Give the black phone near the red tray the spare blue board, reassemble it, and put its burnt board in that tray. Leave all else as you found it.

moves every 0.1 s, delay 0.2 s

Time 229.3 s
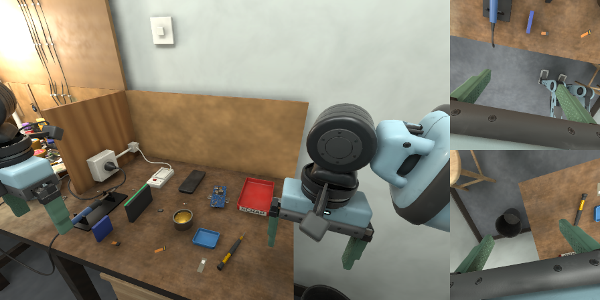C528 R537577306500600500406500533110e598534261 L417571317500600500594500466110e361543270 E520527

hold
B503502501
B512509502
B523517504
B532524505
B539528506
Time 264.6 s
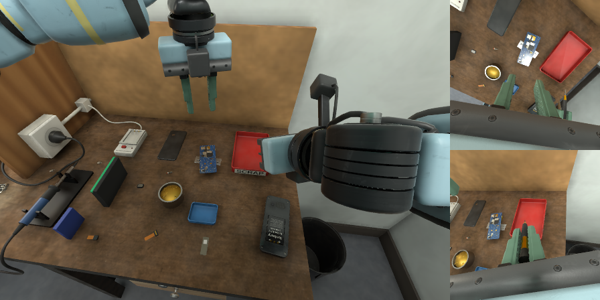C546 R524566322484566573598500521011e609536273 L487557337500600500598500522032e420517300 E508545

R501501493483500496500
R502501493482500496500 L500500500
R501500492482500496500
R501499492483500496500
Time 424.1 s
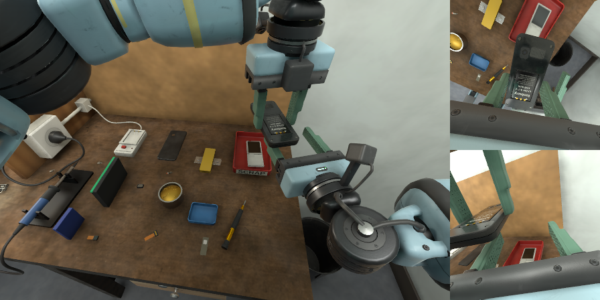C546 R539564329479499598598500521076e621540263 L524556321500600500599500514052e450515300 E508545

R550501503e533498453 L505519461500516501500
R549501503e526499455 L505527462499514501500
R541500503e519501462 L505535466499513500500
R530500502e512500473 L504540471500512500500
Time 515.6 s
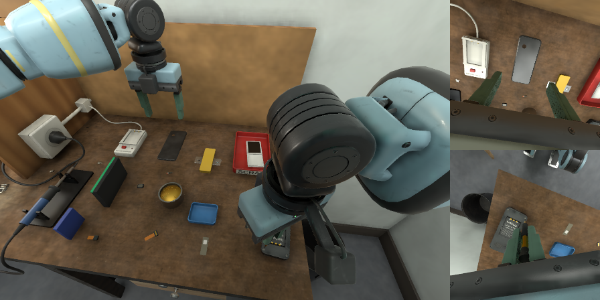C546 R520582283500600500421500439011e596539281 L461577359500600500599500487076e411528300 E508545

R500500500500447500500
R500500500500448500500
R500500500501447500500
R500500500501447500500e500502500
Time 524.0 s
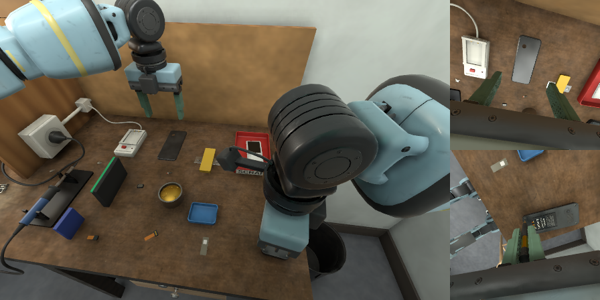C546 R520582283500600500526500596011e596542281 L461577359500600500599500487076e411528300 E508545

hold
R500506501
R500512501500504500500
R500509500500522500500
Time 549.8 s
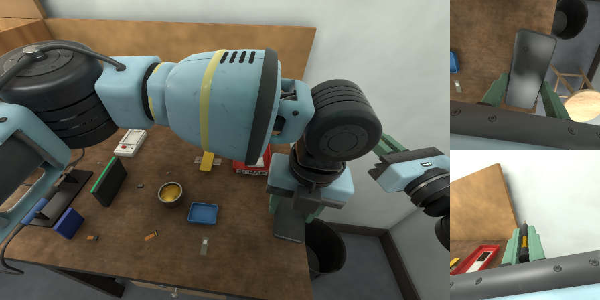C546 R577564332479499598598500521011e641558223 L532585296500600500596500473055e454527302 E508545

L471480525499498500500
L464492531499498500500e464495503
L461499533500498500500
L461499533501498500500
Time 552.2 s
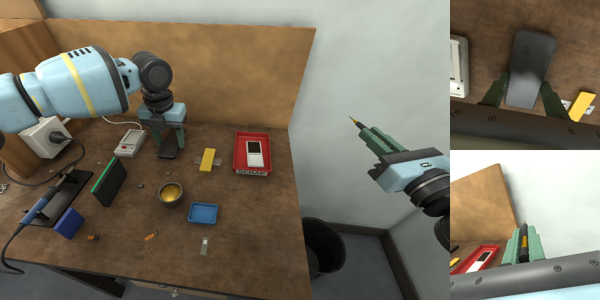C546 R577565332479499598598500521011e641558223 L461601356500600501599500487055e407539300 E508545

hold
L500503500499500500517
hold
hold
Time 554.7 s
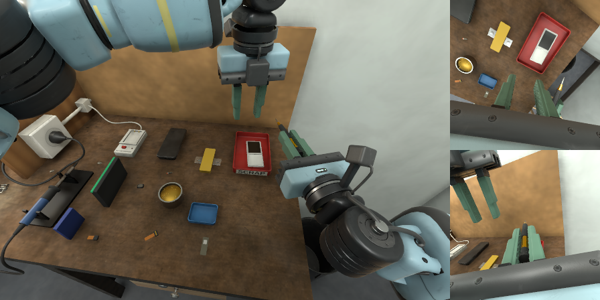C546 R529564329479499598598500521011e613577260 L517560334500600500598500518032e449517301 E508545

L504514498
R500501500 L500517500
L500516500
L500510500
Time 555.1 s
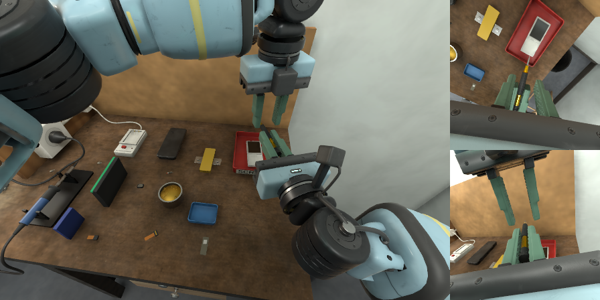C546 R523564328479499598598500521011e609578262 L522564332500600500598500522032e452519301 E508545

hold
hold
L500500500500500500468
hold
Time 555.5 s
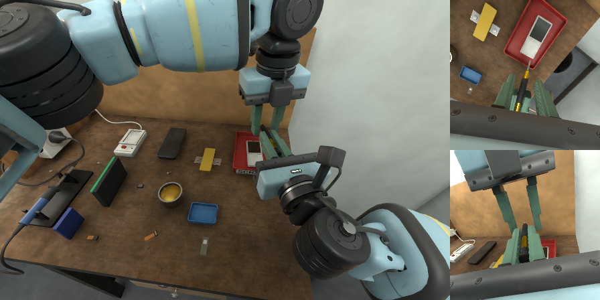C546 R523564328479499598598500521011e609578262 L522568332500600500598500522032e451521301 E508545

hold
hold
hold
hold
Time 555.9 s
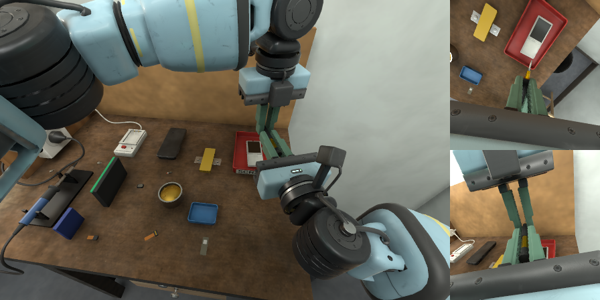C546 R523564328480499598598500520011e609578262 L522568332500600500598500522009e451521302 E508545

hold
hold
R499500500500499500520
hold
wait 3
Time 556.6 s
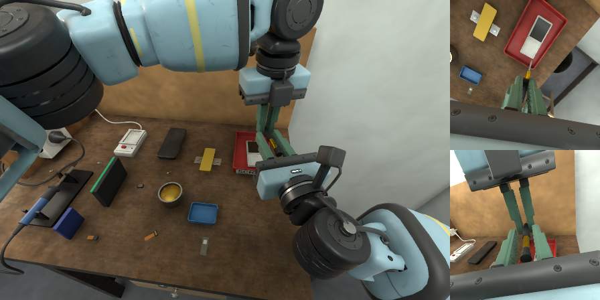C546 R523564328479499598598500521031e609578262 L522568332500600500598500522009e451521301 E508545

hold
L500492500
L500483500
L500479500
R502500500 L499481499500501500500
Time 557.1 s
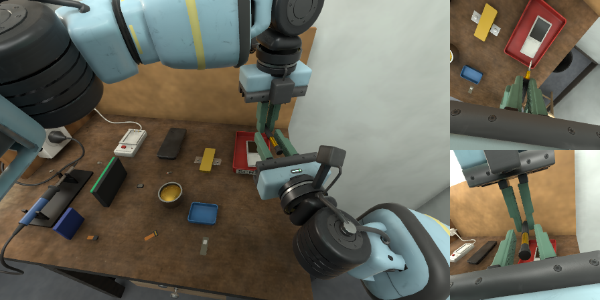C546 R523564328479499598598500521031e609578262 L522564332500600500598500522009e452519301 E508545

R511500501 L496489493500505500500
R521500502 L493497485500509501500
R532500502 L491501478500513501500
R541500502e535483472 L489503474500516500500e478498502
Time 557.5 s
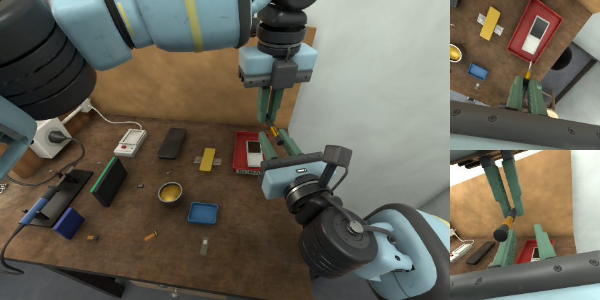C546 R528564329479499598598500521031e614577259 L521559329500600500599500514009e450517301 E508545

R545500503e536480468 L488506473500518500500e478499502
R544500503e531482466 L488510473499518500500e480504503
R536501502e523486471 L488518471499518500500e480509504
R526501502 L487525470500518500500
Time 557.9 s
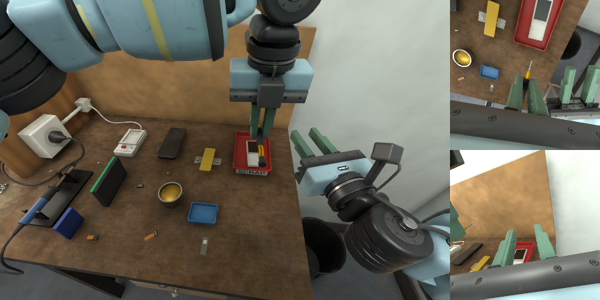C546 R547564330479498598598500521031e628569245 L516562317500600500599500488009e440517302 E508545

R514500501 L487530472500518500500
L489534476499517501500
L493538483499511501500
L496541489500505500500e494518503
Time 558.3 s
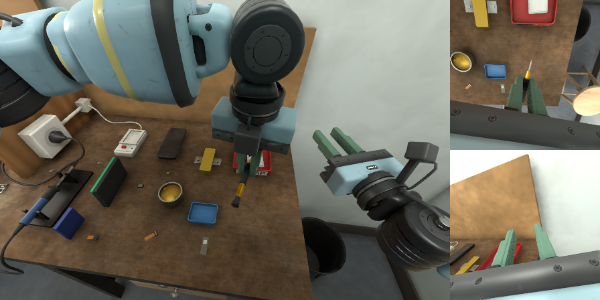C546 R554564330479498598598500521031e633566239 L511575305500600500592500462009e433524304 E508545

L498542495500502500500
R500500500 L499541499
L500536500
L500528500
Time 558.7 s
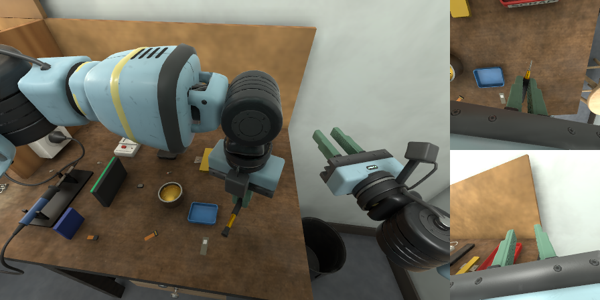C546 R554564330479498598598500521031e633567240 L509593302500600500590500457009e432533305 E508545

L500519500
L500512500
L500506500
L500502500
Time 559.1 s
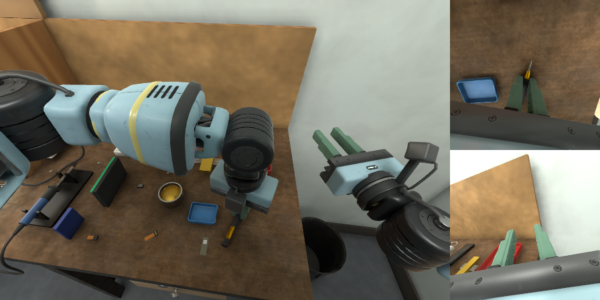C546 R554564330479498598598500521031e633567240 L509602302500600500590500457009e432539305 E508545

hold
hold
L500502500500500500517
hold
hold
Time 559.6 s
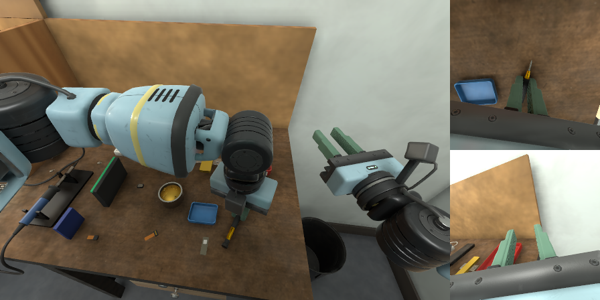C546 R554564330479498598598500521031e633567240 L509603302500600500590501457016e432539305 E508545

hold
L502497499
L502490499
L501479500500500500516
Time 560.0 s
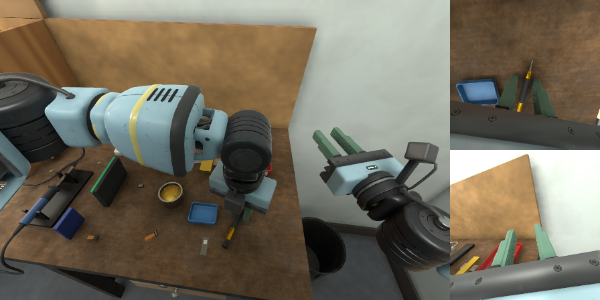C546 R554564330479499598598500521031e633567239 L509602302500600500590500457026e432539305 E508545

L500470500e497482499
L499464500500500500530e499478498
L499462499e500477497
L500466499500500500513
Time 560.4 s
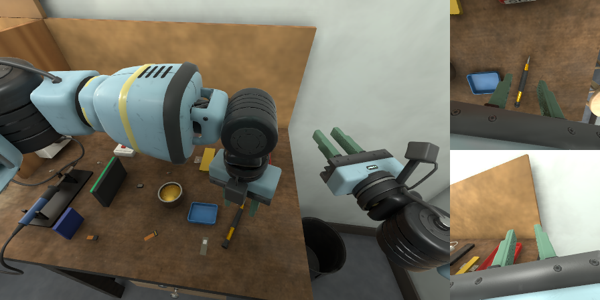C546 R554564330479498598598500521031e633567239 L509590302500600500590500457057e432532305 E508545

L500474500
L500484500
L500493500
L500499500
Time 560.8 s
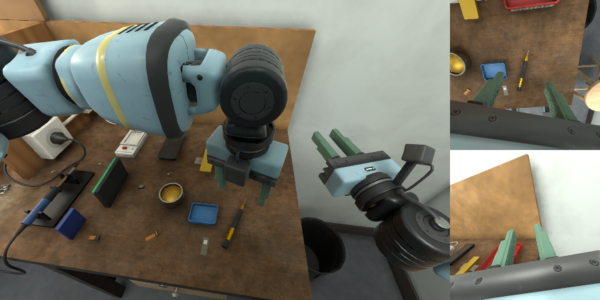C546 R554566330479499598598500521031e633567239 L509579302500600500590500457070e432526304 E508545

hold
hold
hold
hold
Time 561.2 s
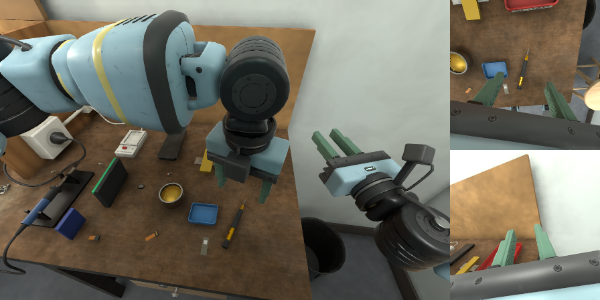C546 R554565330479498598598500521031e633567240 L509579302500600500590500457070e432526304 E508545

hold
hold
hold
hold
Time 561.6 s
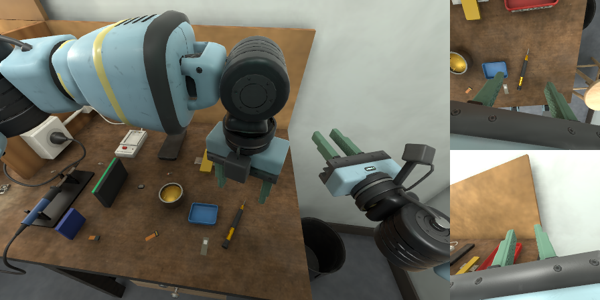C546 R554565330479498598598500521031e633567240 L509579302500600500590500457070e432526304 E508545

done
